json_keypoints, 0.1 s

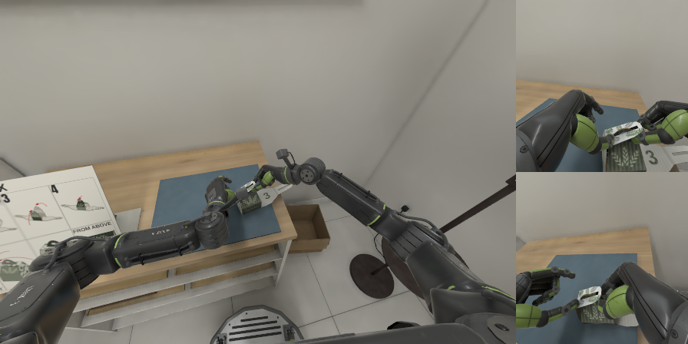R 507 -30 95, -20 75 -63, 98 13 -16, 0, tips 15 35 124, 17 48 125, 6 45 63, -10 43 56, -22 41 51. L 496 33 112, 57 -45 -69, -79 -55 -28, 28, tips 15 -17 124, 15 -77 125, 7 -44 75, -10 -41 66, -21 -40 59. Base. Camera 103 -9 587, 69 -7 -72, -10 -99 0
{"right": {"points": [531.0, -120.3, 170.8, 497.0, -31.6, 96.9, 516.6, -29.1, 93.6], "thumb": [15.4, 34.6, 123.7], "index": [17.4, 48.1, 124.6], "middle": [6.3, 44.8, 62.9], "ring": [-10.1, 43.1, 55.6], "little": [-22.2, 41.5, 50.5]}, "left": {"points": [427.6, 87.0, 195.2, 476.7, 19.8, 105.4, 514.4, 46.3, 119.1], "thumb": [15.5, -17.3, 124.2], "index": [14.9, -77.0, 125.3], "middle": [6.5, -43.8, 74.5], "ring": [-9.9, -40.6, 66.3], "little": [-21.5, -39.6, 59.3]}, "base": [0.0, 0.0, 0.000]}

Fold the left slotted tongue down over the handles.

{"right": {"points": [531.2, -119.4, 170.7, 496.4, -30.8, 96.7, 517.6, -28.1, 93.2], "thumb": [15.9, 30.0, 123.7], "index": [16.4, 54.5, 124.6], "middle": [6.3, 44.8, 63.0], "ring": [-10.4, 42.5, 56.0], "little": [-22.0, 41.4, 50.5]}, "left": {"points": [427.4, 84.8, 192.9, 474.5, 16.2, 102.4, 516.4, 45.6, 117.7], "thumb": [16.5, -12.6, 124.8], "index": [14.6, -77.1, 125.2], "middle": [6.5, -43.7, 74.5], "ring": [-9.9, -40.6, 66.4], "little": [-21.3, -39.6, 59.3]}, "base": [0.0, -0.1, 0.000]}
